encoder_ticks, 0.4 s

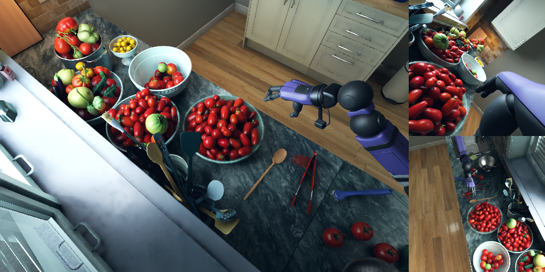R joints -3 21 104 16 -73 -22, 615 0 307, 25 -12 -96, 97 9 24, 88, tips 15 -4 122, 24 98 121, 6 99 123, -8 32 78, -19 32 71. Torso joints 602. Base. Camera 505 528 929, 33 -38 -86, -78 -63 -1
2018,2284,3236,2224,1217,1801,88,15,-4,122,24,98,121,6,99,123,-8,32,78,-19,32,71,602,0,0,2048

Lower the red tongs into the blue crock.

1923,2147,3285,2361,1319,1692,87,15,-4,122,24,98,121,6,99,123,-8,32,78,-18,32,71,602,0,0,2048
